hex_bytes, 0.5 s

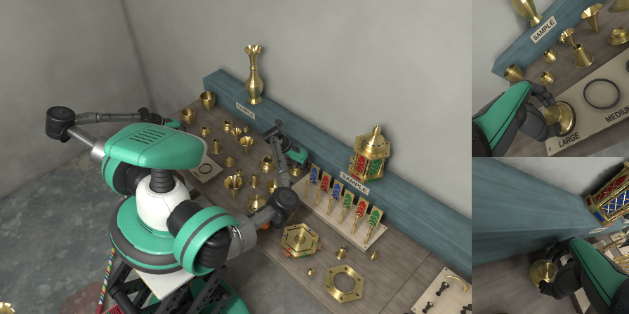R 184 1178 1038, 0 100 -1, 99 0 -12, 44, tips 15 18 124, 23 77 125, 6 77 125, -10 40 66, -22 39 60. L -343 1155 1216, 2 100 1, -75 2 -66, 38, tips 14 -19 124, 24 -71 125, 6 -73 125, -10 -43 56, -22 -42 51. Base. Camera 1208, -5 73 69, 100 7 0

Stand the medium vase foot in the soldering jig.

803805805800800800AA18028398017FF7A38007FF7A18008008008008008008006CE66D63C7EB80B7FE3C980B8FA8028026E680280170080380580E84580281D836800800800
